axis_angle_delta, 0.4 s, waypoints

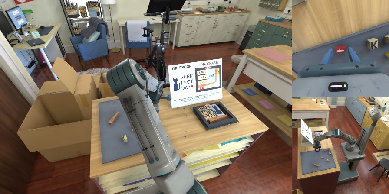R 559 -91 39, -1 0 -100, -97 23 1, 50. Base. Camera 4 126 719, 72 -21 -67, -29 -96 0

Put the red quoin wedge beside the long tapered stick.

position: 0.0 0.0 0.4; gripper: 2.5
base: 0.0 0.0 0.0
